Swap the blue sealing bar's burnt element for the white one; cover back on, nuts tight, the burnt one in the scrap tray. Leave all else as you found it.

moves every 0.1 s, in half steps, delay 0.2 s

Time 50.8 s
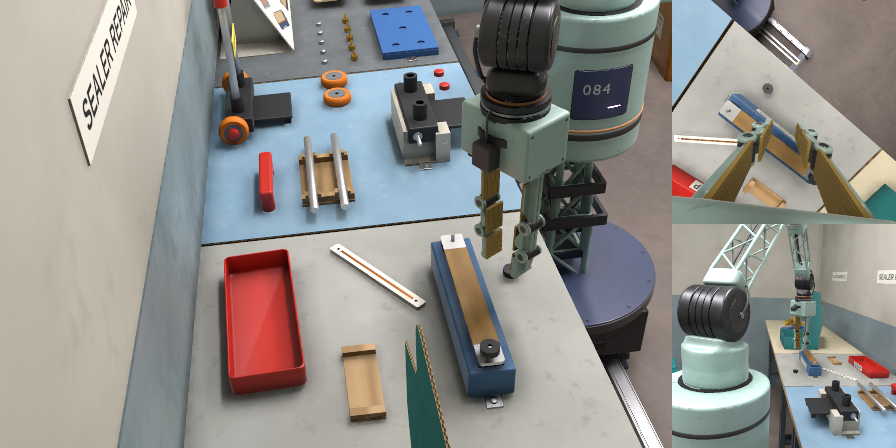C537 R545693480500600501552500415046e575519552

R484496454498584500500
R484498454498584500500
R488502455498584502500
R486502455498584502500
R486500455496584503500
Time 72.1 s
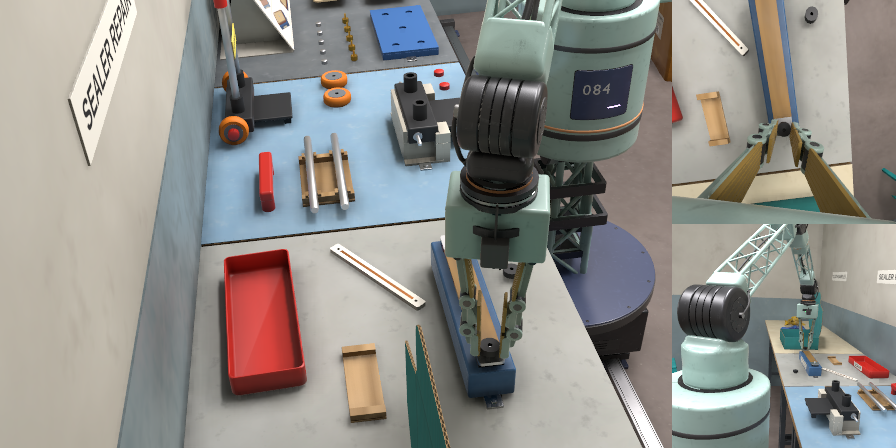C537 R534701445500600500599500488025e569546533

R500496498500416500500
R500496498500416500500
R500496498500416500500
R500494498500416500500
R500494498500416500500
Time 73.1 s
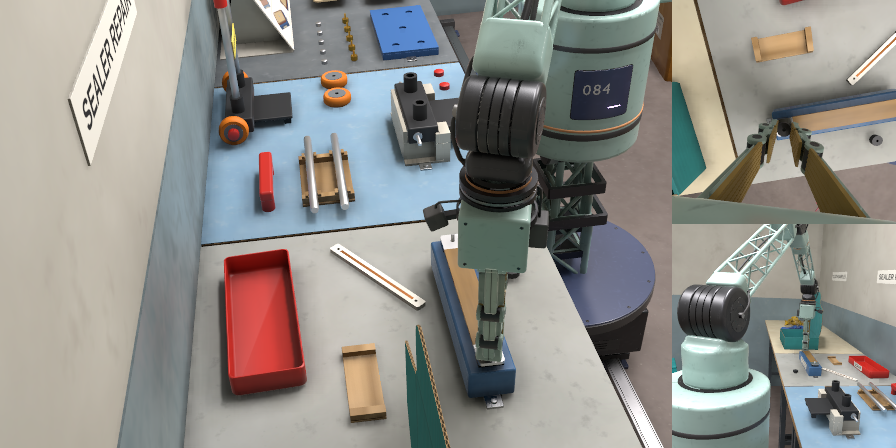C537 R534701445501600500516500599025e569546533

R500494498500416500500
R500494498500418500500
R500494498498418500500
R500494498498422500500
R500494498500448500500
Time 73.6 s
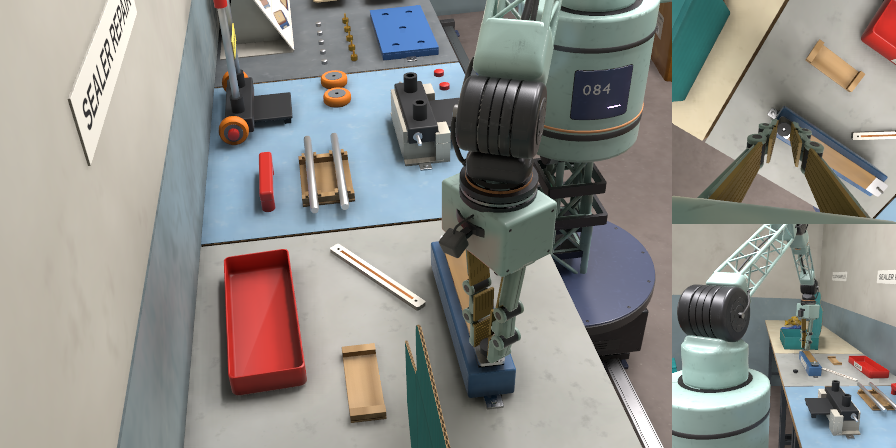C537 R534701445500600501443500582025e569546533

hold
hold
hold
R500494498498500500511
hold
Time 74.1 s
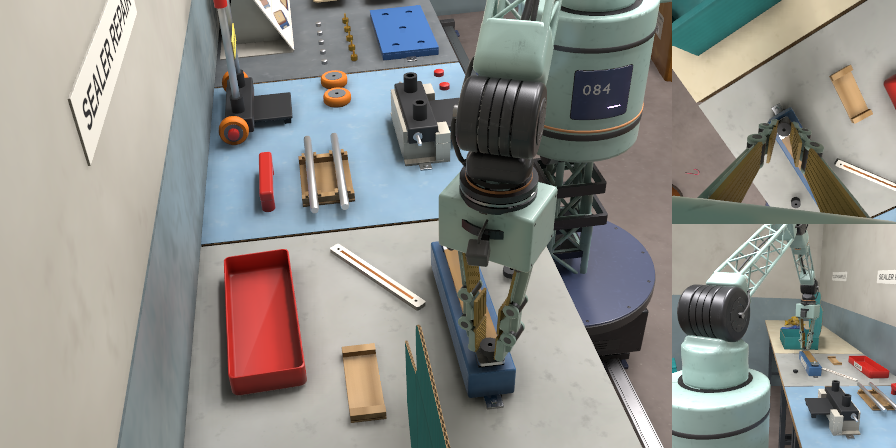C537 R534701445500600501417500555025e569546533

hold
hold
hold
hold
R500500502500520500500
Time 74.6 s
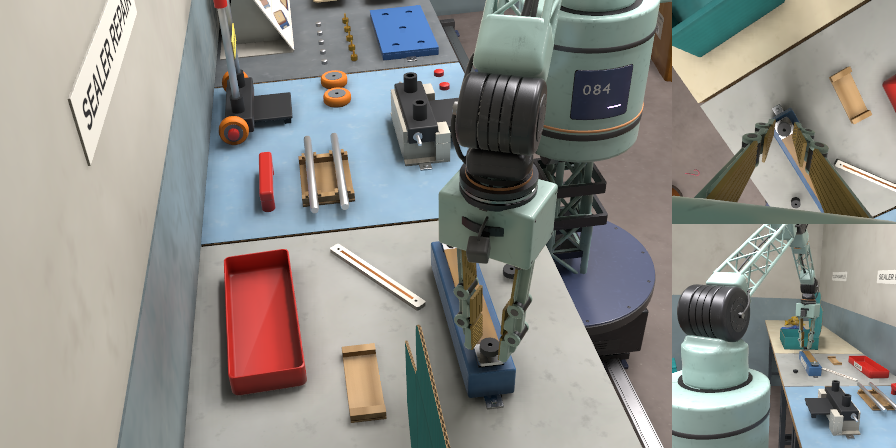C537 R534700445500600500417500555036e569545533

R500500502500552500500
R500500500500576500500
R500500500500582500500
R500502500500584500500
R500500500500584500500
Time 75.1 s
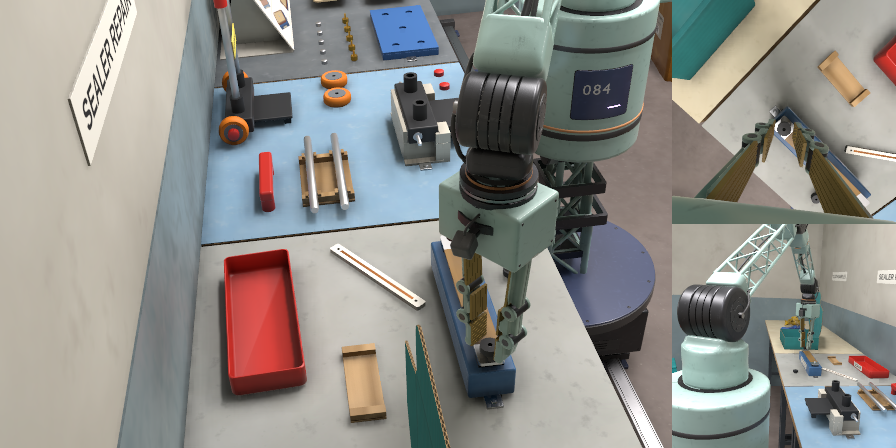C537 R534700445500600500438500579036e569545533

R500500500500582500500
R500500500500582500500
R500502500500584500500
R500502500500584500500
R500500500500582500500
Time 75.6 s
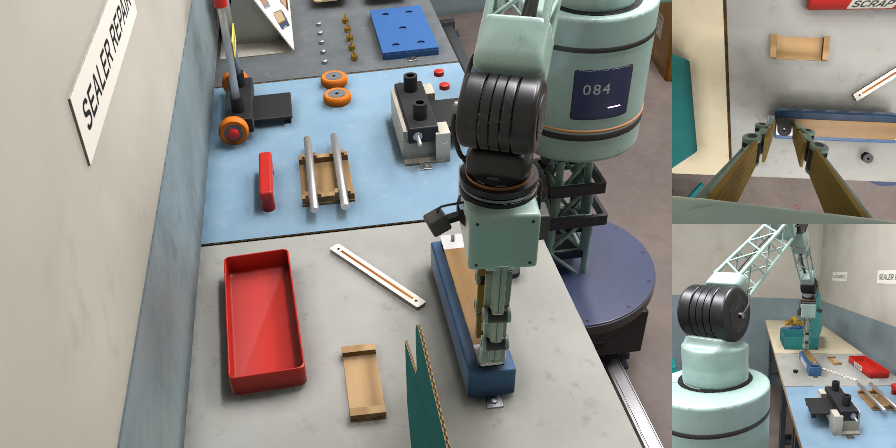C537 R534700445500600500509500600036e569545533

R500500500500582500500
R500500500500584500500
R500500500500584500500
R500500500500584500500
R500500500500582500500
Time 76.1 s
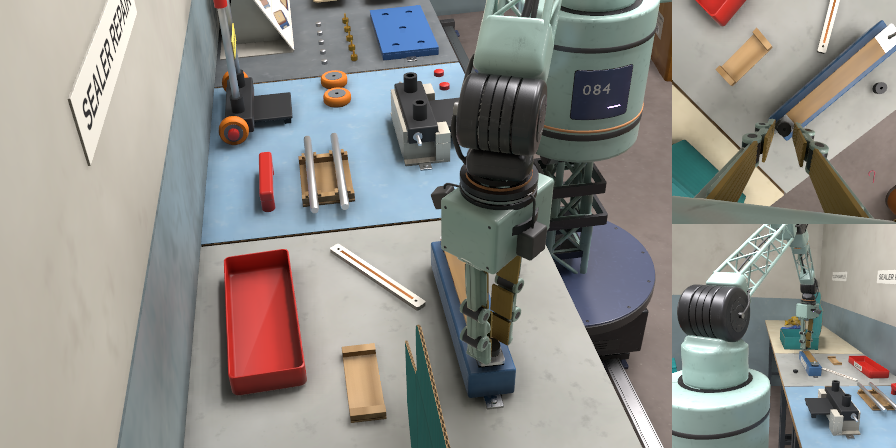C537 R534701445500600500576500565036e569545533

R500502500500582500500
R500500500500584500500
R500500500500584500500
R500500500500584500500
R500500500500582500500
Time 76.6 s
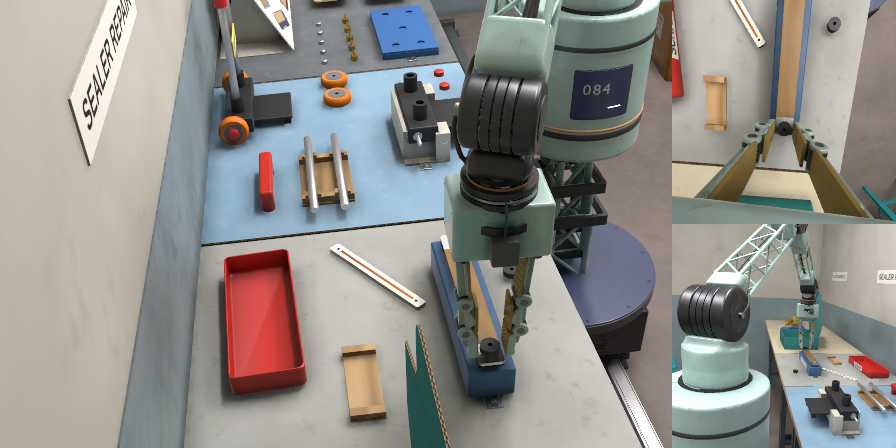C537 R534701445500600500600500494036e569545533

R500502500500582500500
R500500500500584500500
R500500500500582500500
R500500500500582500500
R500500500500584500500
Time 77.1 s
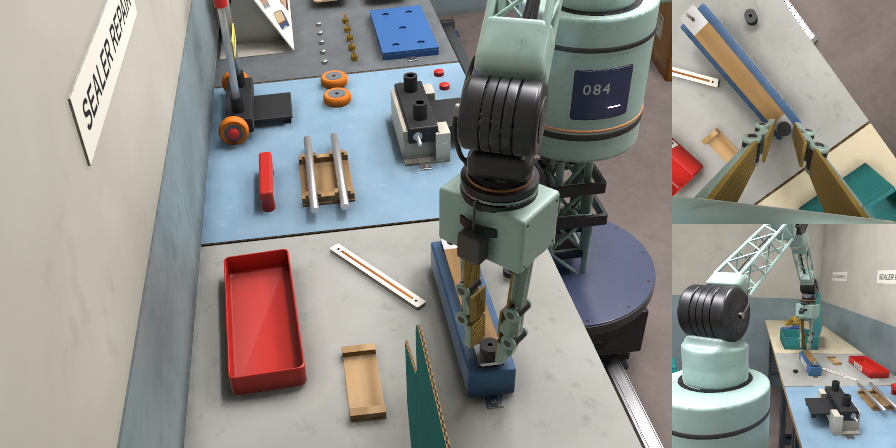C537 R534701445500600500568500427036e569545533

R500500500500584500500
R500500500498582500500
R500502500498584500500
R500500500500584500500
R500500500500582500478
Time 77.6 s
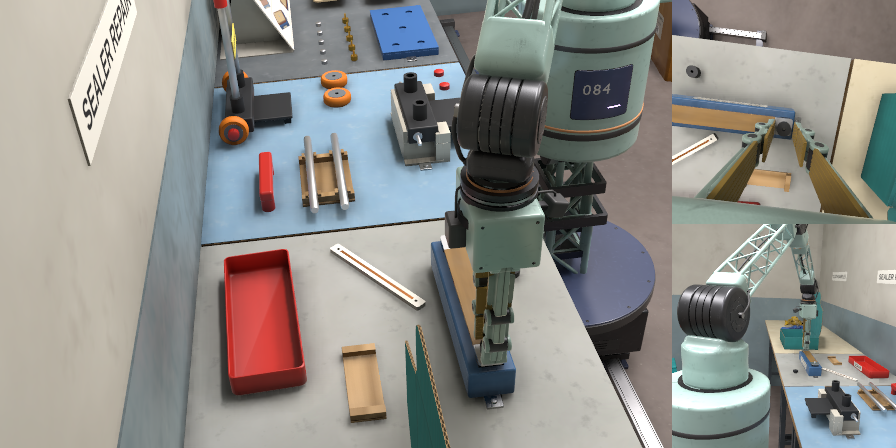C537 R534701445500600500499500400036e569545533

R500500500500558500500
R500500500500526500500
hold
hold
R500500498500474500500
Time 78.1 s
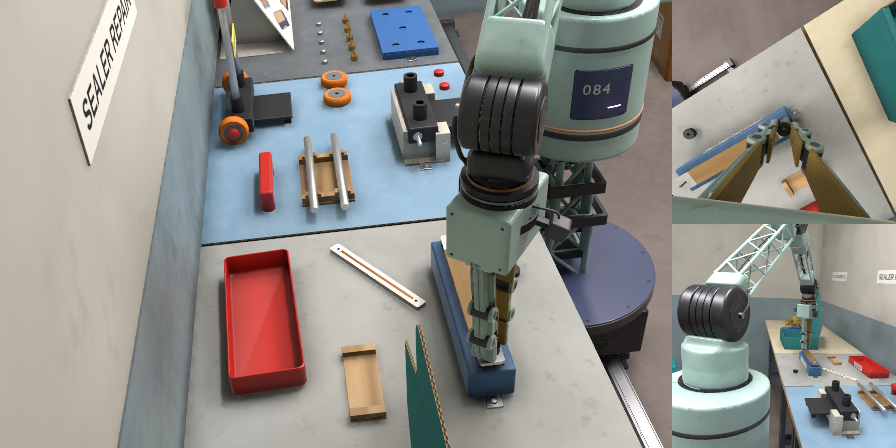C537 R534701445500600500444500417025e569545533

R500500498500442500500
R500500498500420500500
R500500498500416500500
R500500498500414500500
R500500498500414500500
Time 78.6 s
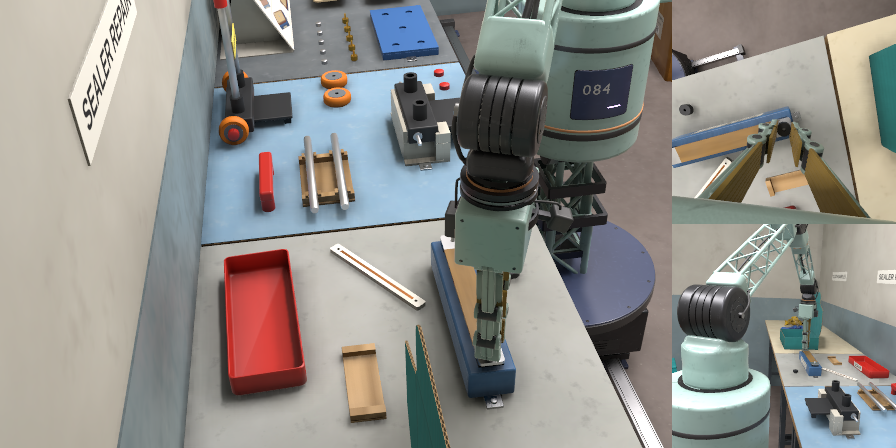C537 R534701445500600500475500403025e569545533

R500500498500414500500
R500500498500416500500
R500500498500414500500
R500498498500414500500
R500498498500414500500
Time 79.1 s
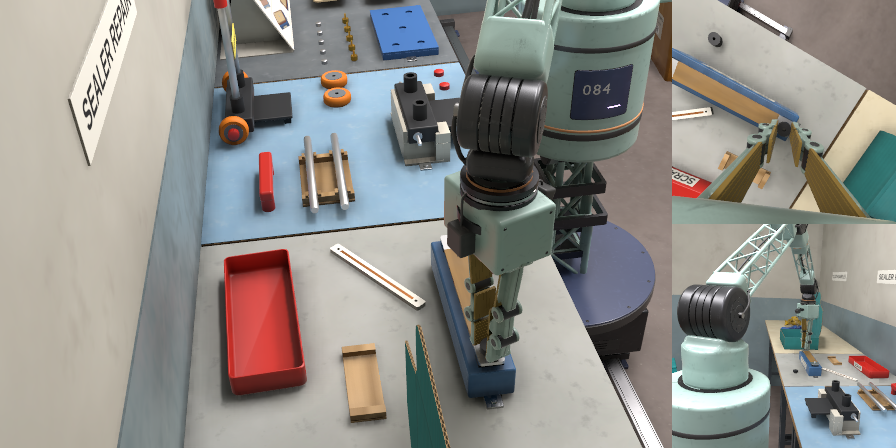C537 R534701445500600500549500413025e569545533

R500498498500416500500
R500498498500414500500
R500498498500414500500
R500498498500414500500
R500498498500414500500
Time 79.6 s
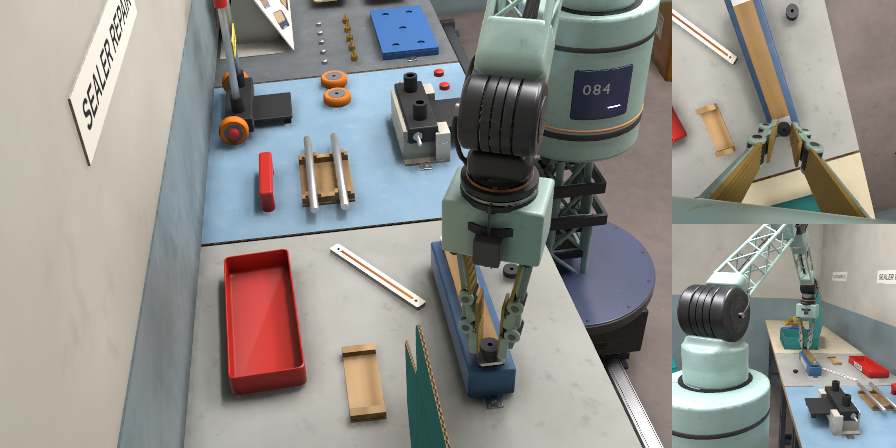C537 R534701445500600500596500471025e569545533

R500498498500414500500
R500498498500416498500
R500496498500416498500
R500496498500414500500
R500496498500414500500
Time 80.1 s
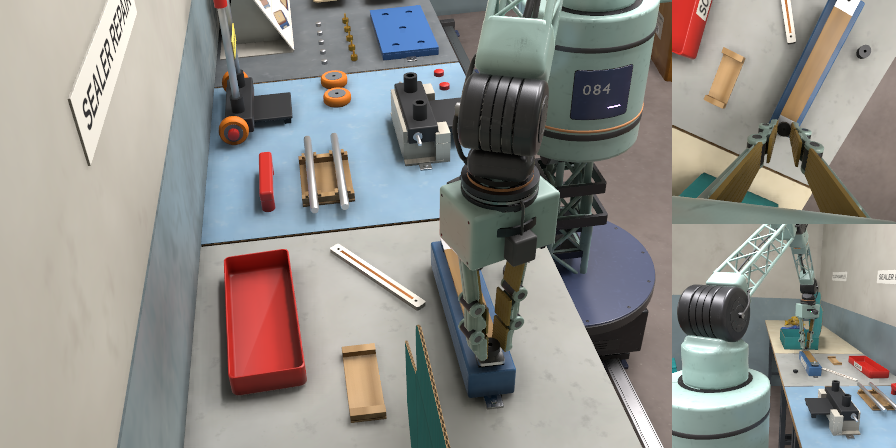C537 R534701445500600500589500545025e569545533

R500496498500414500500
R500496498500416500500
R500496498500414500500
R500496498500416500500
R500498500500416500500
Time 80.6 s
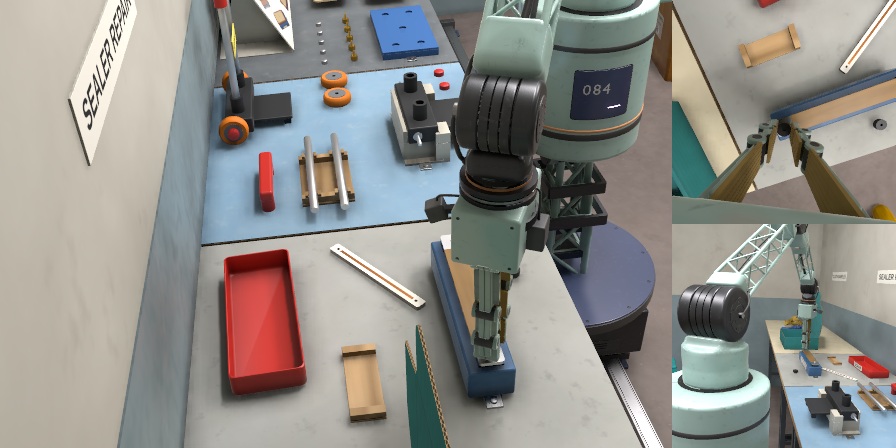C537 R534701445500600500533500595025e569545533

R500500500498416500500
R500500500500416500500
R500500500500418500500
R500502500500418500500
R500498498498420500500
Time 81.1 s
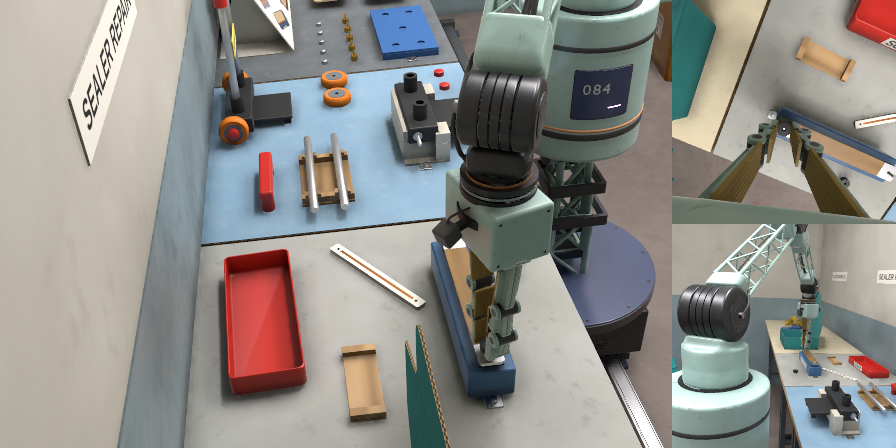C537 R534700445500600500457500590025e569545533

R500498500500448500500
R500500500500478500500
hold
hold
R500482500
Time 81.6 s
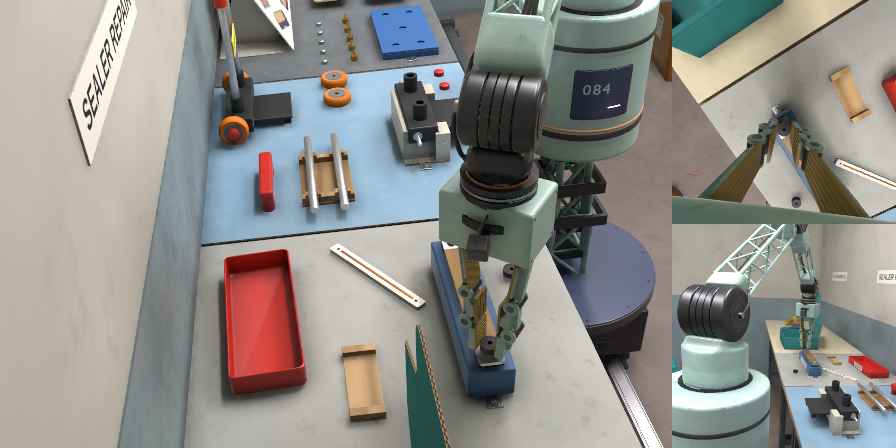C537 R534700445500600500417500555025e569545533

R496466501500504500500
R478466501500518500500
R454484502502534500500
R426498504502552498500
R410502506500564500500
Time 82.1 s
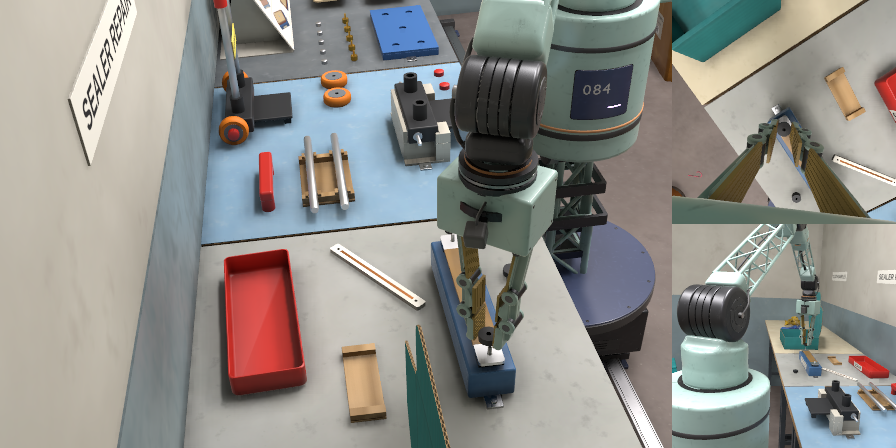C537 R533695445499600499420500559025e569542535

R412520506498570500500
R430540503498570502500
R460570501499568504500
R484590500501562504500
R498584500499546504500
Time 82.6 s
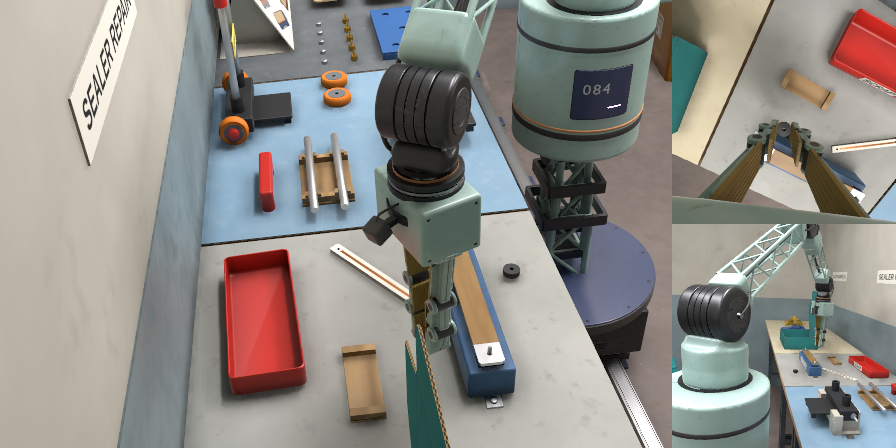C537 R513698447502600500464500593025e556551535

R502564500498530502500
R502538502498514502500
R500522500498504500521
R502510500500500500500
hold
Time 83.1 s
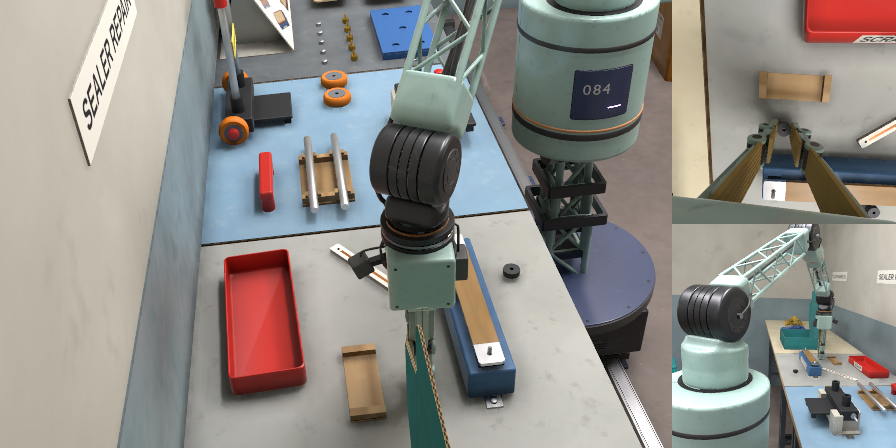C537 R511716447500600500501500600025e554561531

hold
hold
hold
hold
R500482500
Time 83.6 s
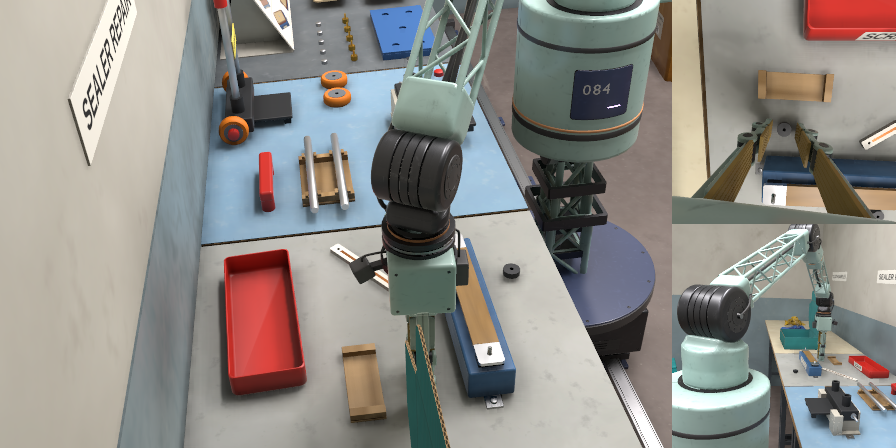C537 R511718447500600500501500600046e553562531

R500462500
R500432502
R500418502500502500508
R500422502498510500500
R505440505496522499500
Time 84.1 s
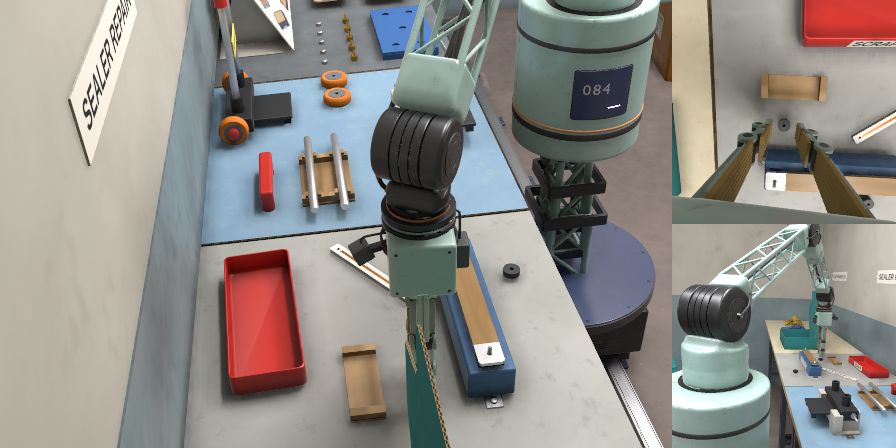C537 R511708447500600500501500600046e555557533

R517458524494544497500
R532466546489564493500
R542474561485578492500
R545482567485584490500
R547492566484584486500
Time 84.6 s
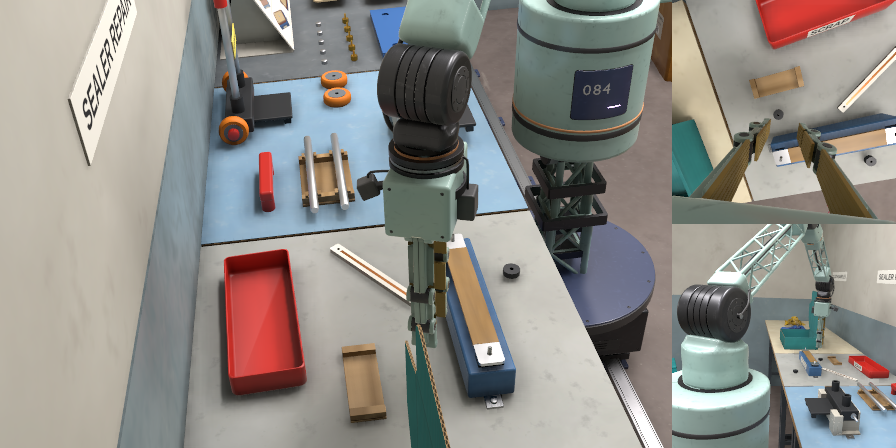C537 R515695453500600492537507593054e558541541

R545500565485584482500
R543508563487584478500
R542508559487580478500
R535508550489566479500
R525506539494550483500
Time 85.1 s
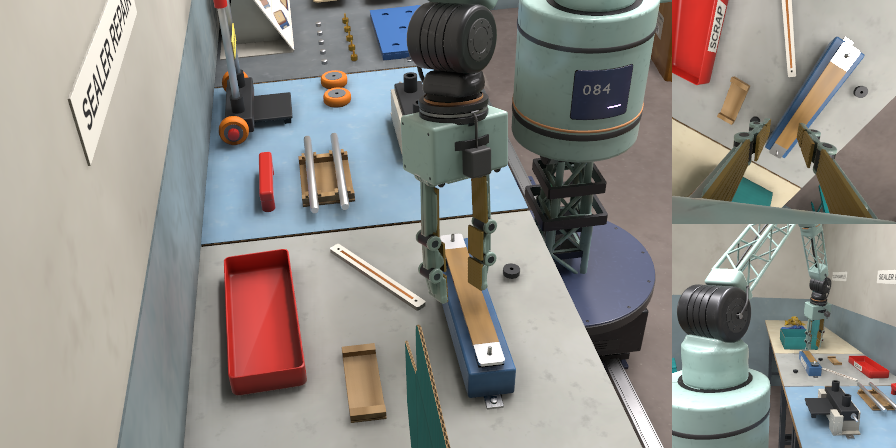C537 R527694470501597475592509538054e562522555

R513506521496526488500
R507506505
hold
hold
R500500500
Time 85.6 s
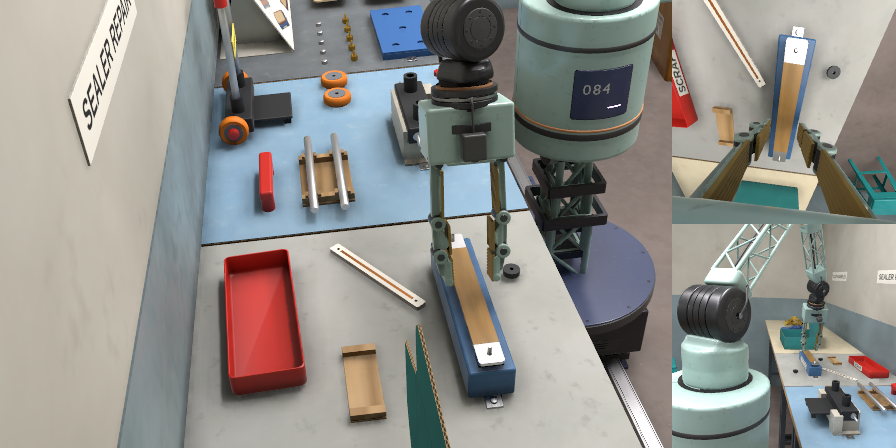C537 R532696477501595469600501508054e563517560

hold
R500502500
hold
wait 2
R500512500
R500524500
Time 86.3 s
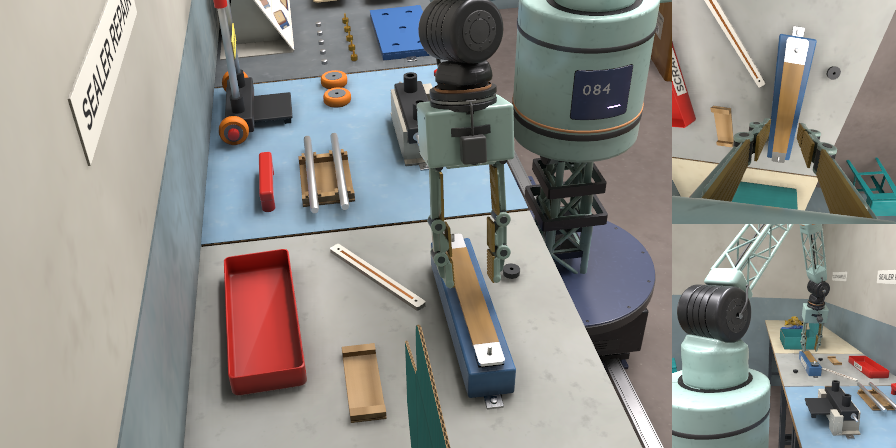C537 R532696477502595470600501508054e562517560

R500534500
R500532502
R500524502500502500500
R500514500
R500504500500500500500
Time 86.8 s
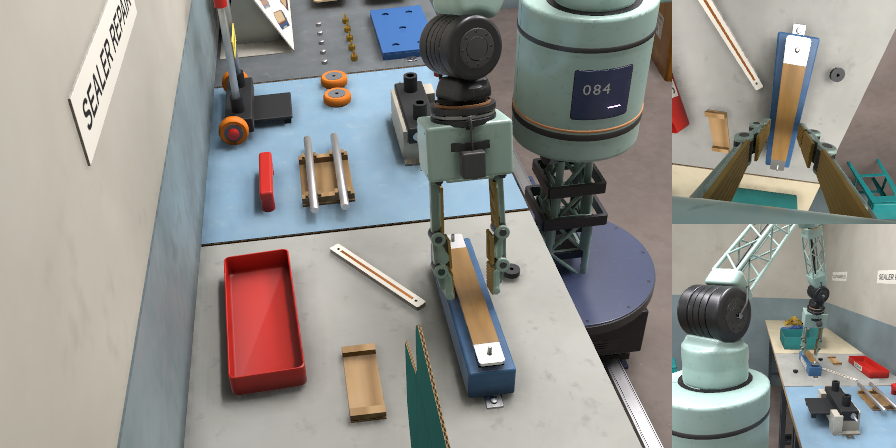C537 R532703477502595470600500508054e561521557

R500502500
hold
R500500500500500500470
hold
hold
hold
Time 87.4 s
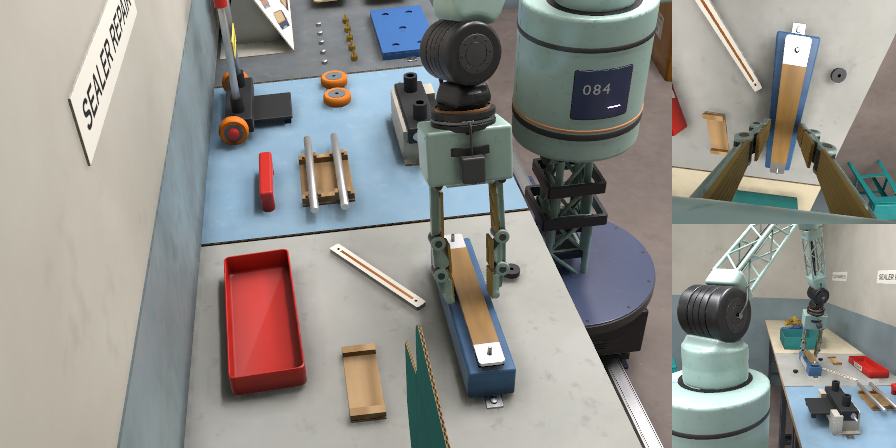C537 R532704477502595470600500508054e560522556

hold
hold
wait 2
R500490500
R500478500
R500462500
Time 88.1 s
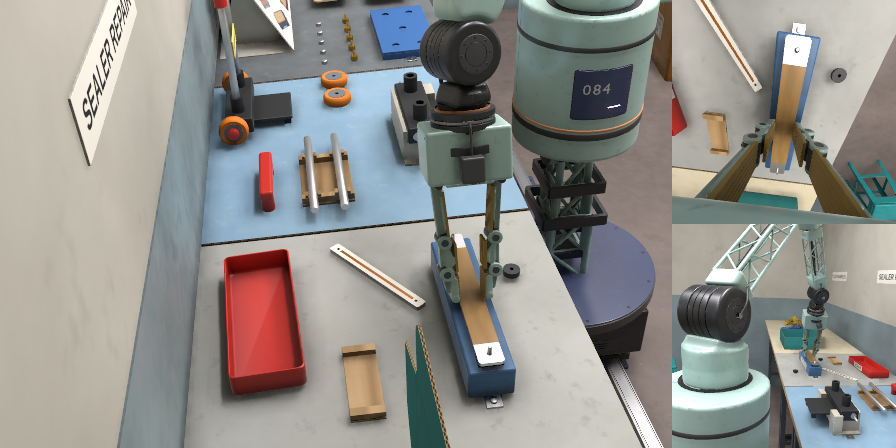C537 R532704477502595470600500508035e560522556

R504456497
R518466485
R536480467
R555490446
R570490434
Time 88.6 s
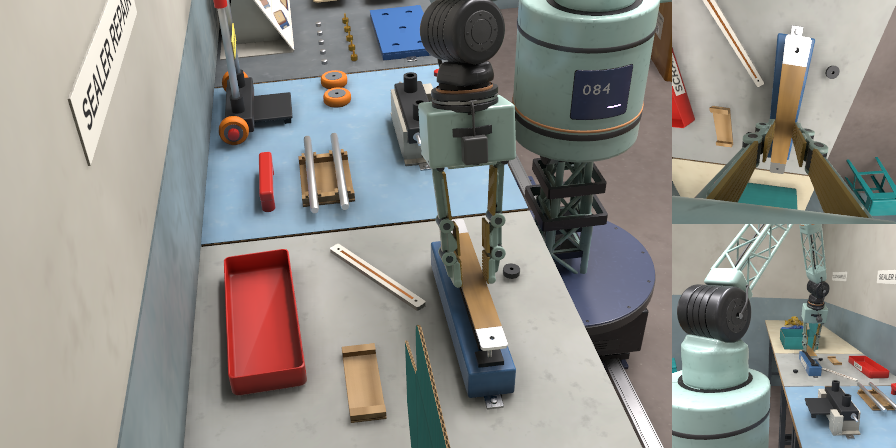C537 R533695476502595470600500508035e563517559

R577496429
R577506429
R570522436
R558538448
R534564467
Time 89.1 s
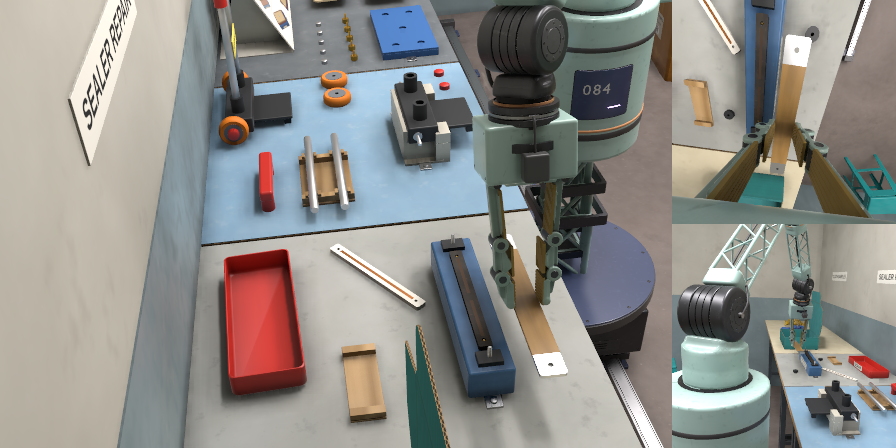C537 R550694460501596471600501508035e576520551

R512582486
R500580498
R498560502
R498532502
hold
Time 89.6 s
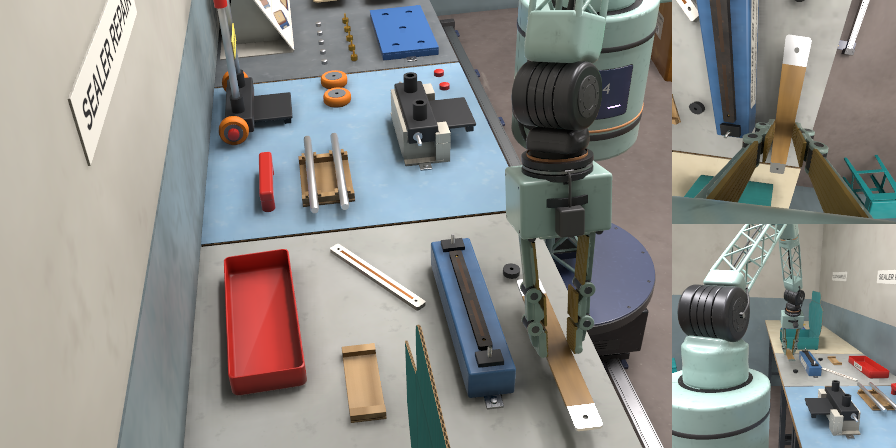C537 R559711452502596471600500508035e578532539

hold
hold
R498504500
R500508500
R500512500
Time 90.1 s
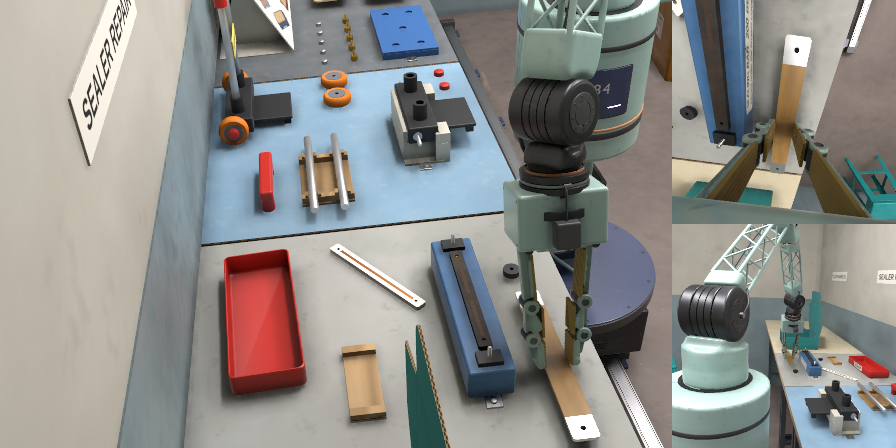C537 R558715452502595470600500508035e577534538

R500514500
R500512500
R500510500500500500515
R500506502
hold
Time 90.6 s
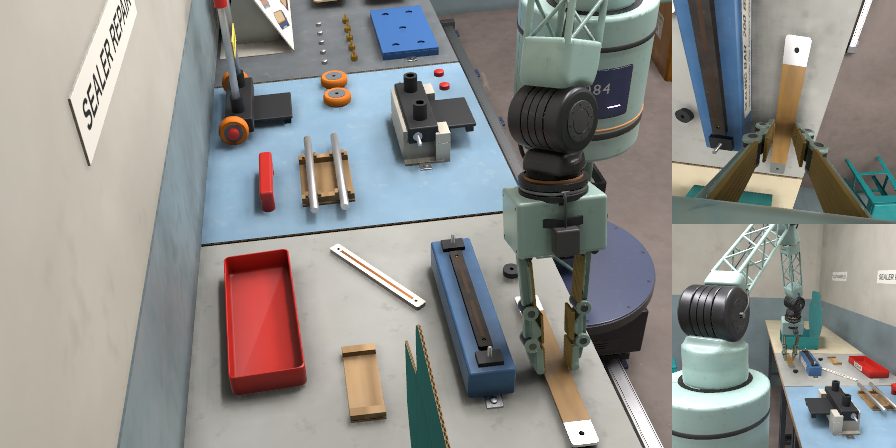C537 R558718452502595470600500508035e577537536

hold
hold
hold
R500486500
R500464500
R500434500
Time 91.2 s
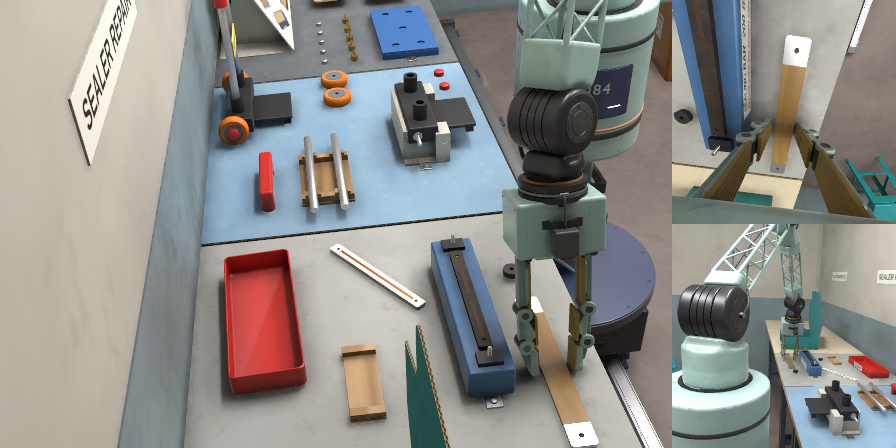C537 R558718452502595470600500508050e577537536

R500418502500500500488
R498422502
R493438507
R473458524
R451464545
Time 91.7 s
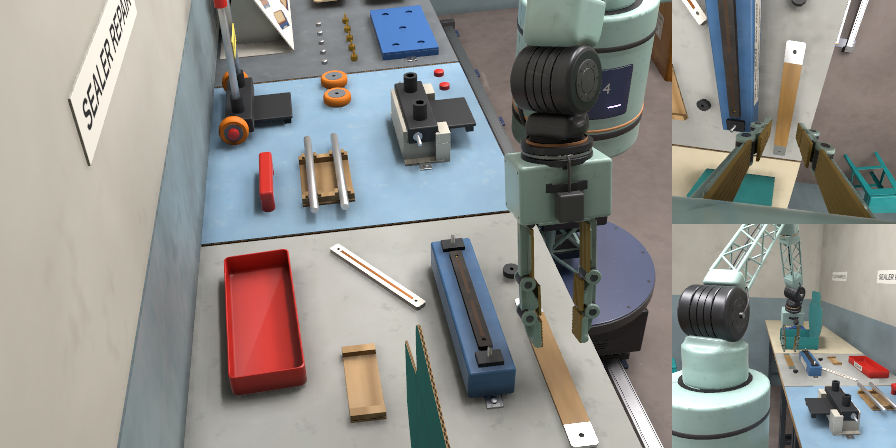C537 R558702453502595469600501508048e579526544

R433476559
R428486564
R426502568
R426510568
R437516559
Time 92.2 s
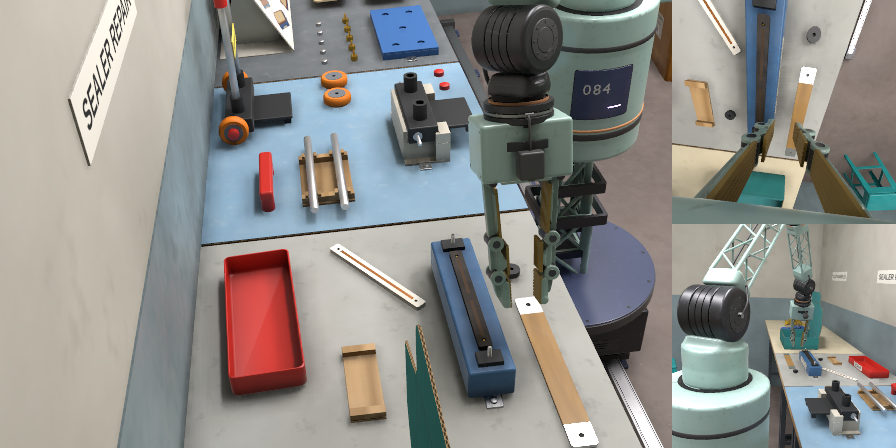C537 R546694464502595469600500508038e572518554

R453514542
R477510523
R493506509
hold
R502502500
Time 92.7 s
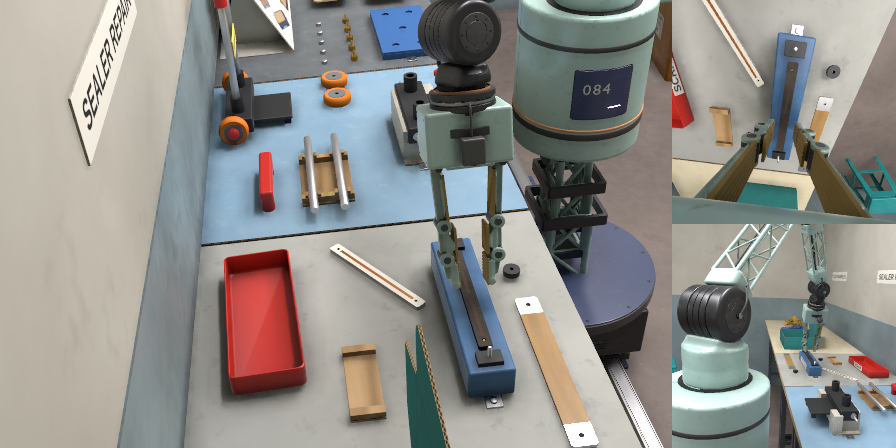C537 R532697477503595469600500508038e562518560

hold
hold
hold
R500514500
R500526500
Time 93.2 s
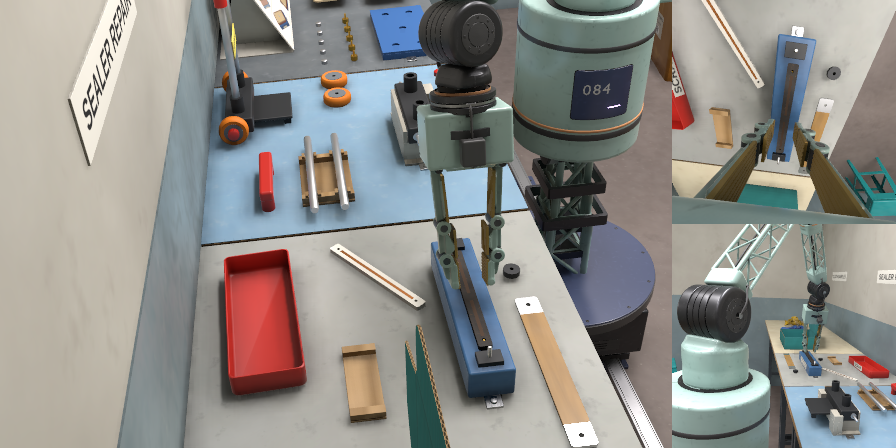C537 R532697477502595470600500508038e562518559

R500536500
R500532500
R500526500
R500514500
R500506502
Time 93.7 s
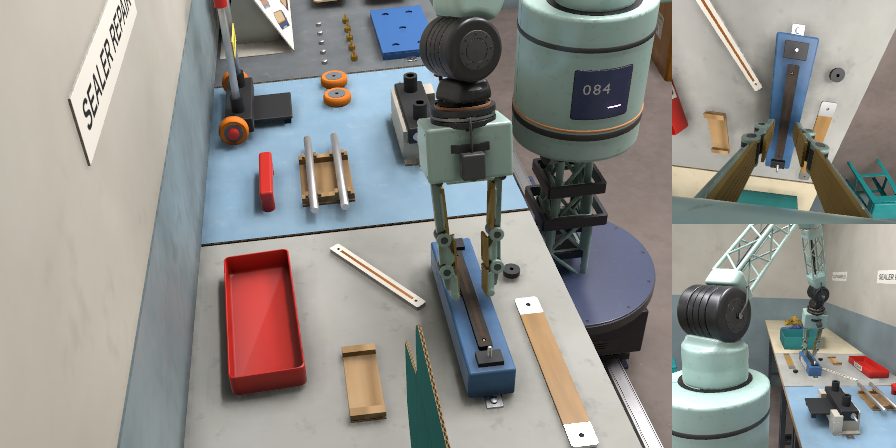C537 R532703477502595470600500508038e560522556

hold
hold
R500500500500500500471
hold
hold
hold
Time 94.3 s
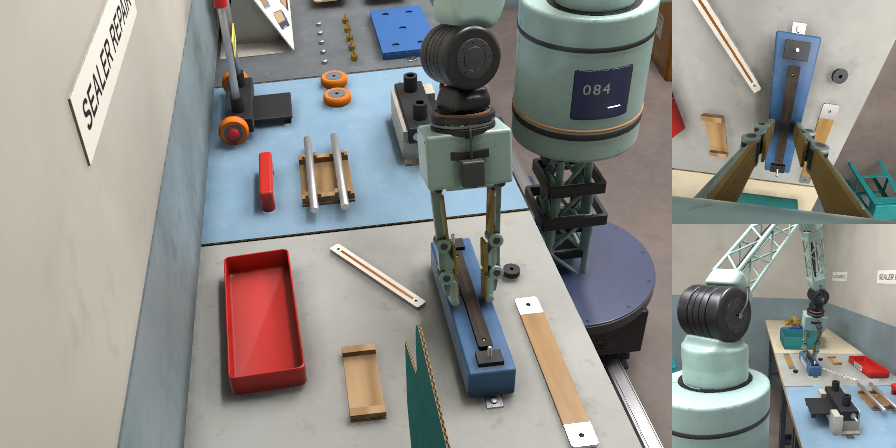C537 R532705477502595470600500508038e560523555

hold
hold
hold
hold
R500488500
R500476500
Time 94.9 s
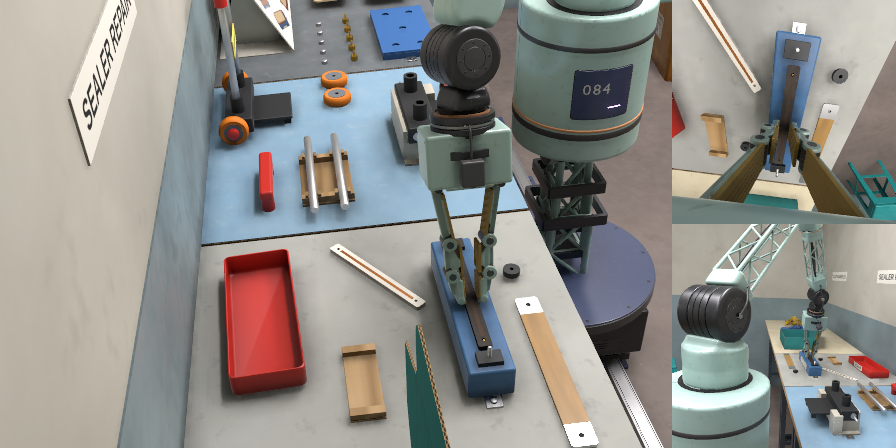C537 R532706477502595470600500508019e560523555

R500462500
R496458499
R476468501
R452484504
R422494506
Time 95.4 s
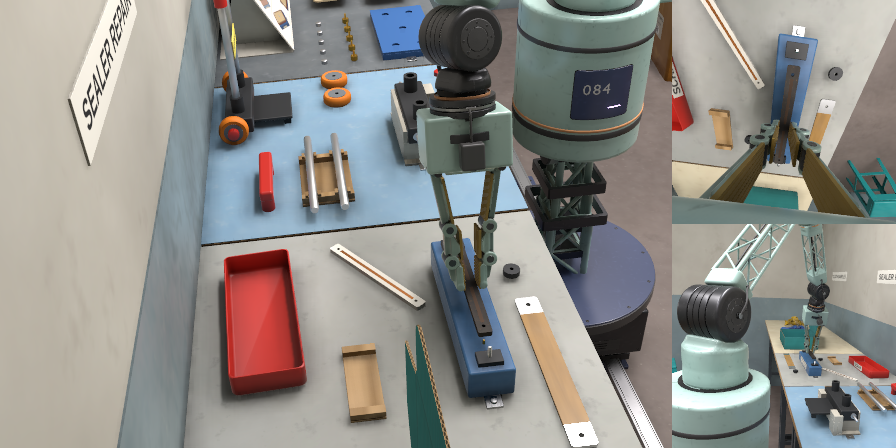C537 R531698477502595470600501508019e561519558

R402492507
R392492508
R394494506
R394492506
R394494508
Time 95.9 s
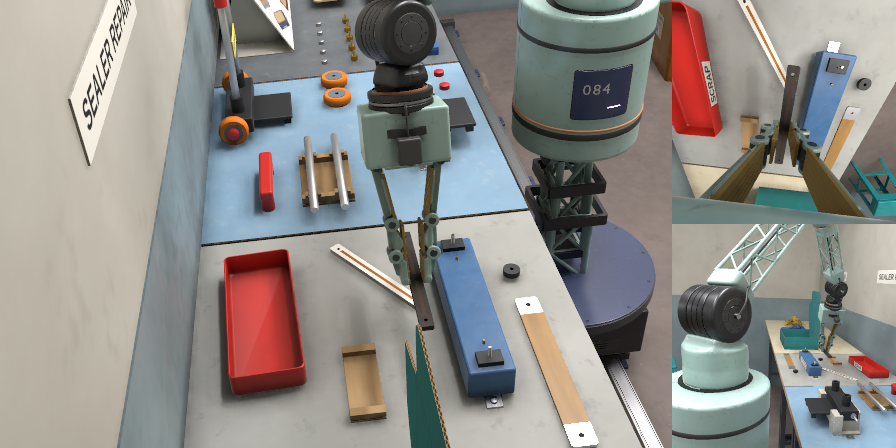C537 R509696479504595471600499508019e550522563

R394500508
R394506508498500502500
R394510508
R394512508
R396510506499500504500
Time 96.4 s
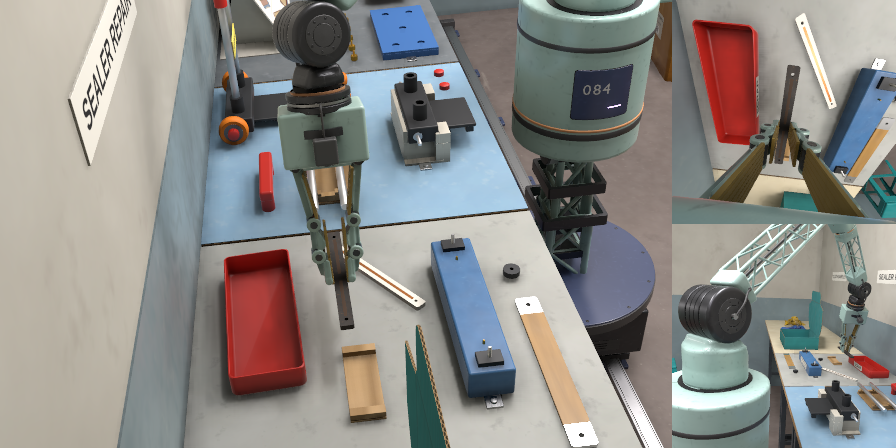C537 R481695481504596471600499509019e535529567

R398510505
R410518506
R428526503
R460534501
R486532500
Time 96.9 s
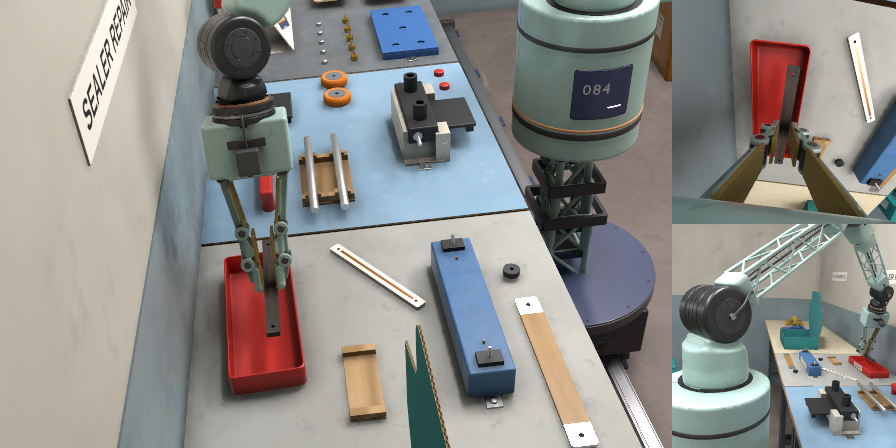C537 R455699483504596471600499510019e520542569

R500520500
hold
hold
hold
R502520498500498500500
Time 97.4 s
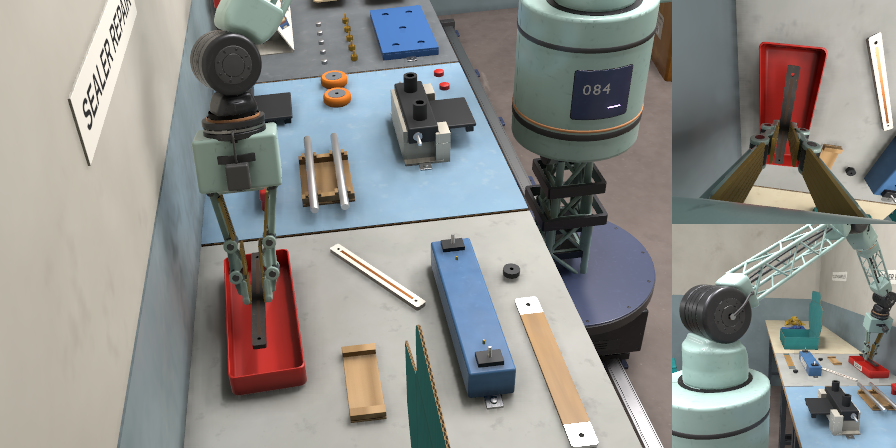C537 R451704483502595470600501509019e516547569

R501540496500494500500
R501556496500494500500
R502554498500496500500
R500538498498498500500
R500524500500500500517
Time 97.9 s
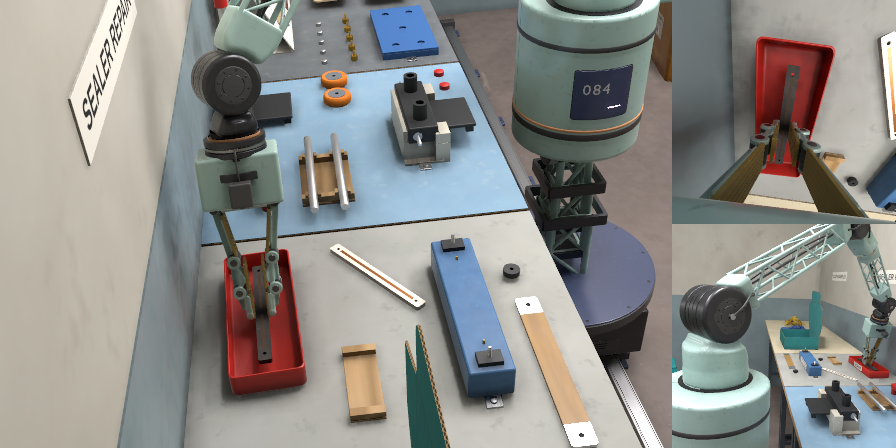C537 R452713482504596471599500512019e514552567

R500508500500500500500
hold
hold
hold
hold
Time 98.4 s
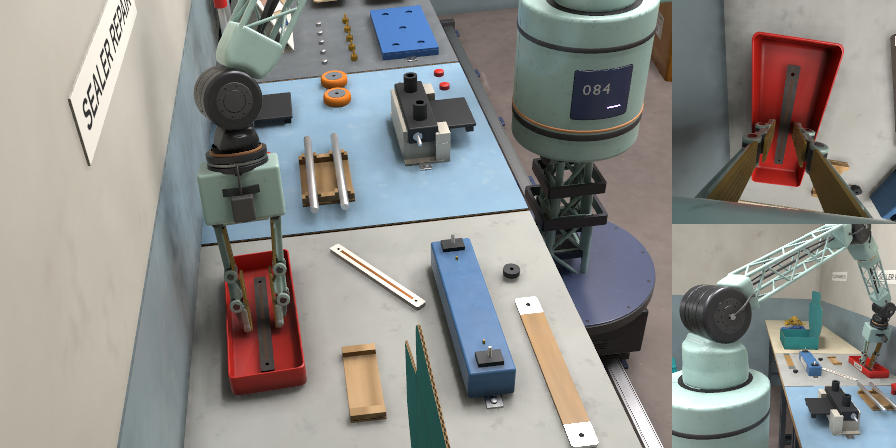C537 R452717482504595470599500513036e513556565

R500488500
R500472500
R500438500
R502418502500498500503
R520434512500492500503
R539472523502486500500
